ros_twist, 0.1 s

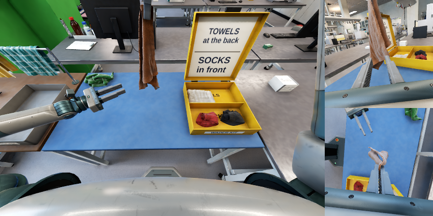R 641 58 527, -1 15 -99, 100 1 -1, 3. L 548 222 241, 56 -83 -3, -83 -56 0, 37. Base. Head 0 54. Camera 128 3 652, 58 0 -81, 0 -100 0

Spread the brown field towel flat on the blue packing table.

right_twist: {linear: {x: 0.000, y: 0.000, z: 0.000}, angular: {x: 0.00, y: 0.00, z: 0.00}}
right_gripper: {position: 0.001}
left_twist: {linear: {x: -0.010, y: -0.027, z: -0.011}, angular: {x: 0.00, y: 0.02, z: 0.06}}
left_gripper: {position: 0.037}
cmd_vel: {linear: {x: 0.000, y: 0.000}, angular: {z: 0.00}}
head: {pan: 0.00, tilt: 0.00}
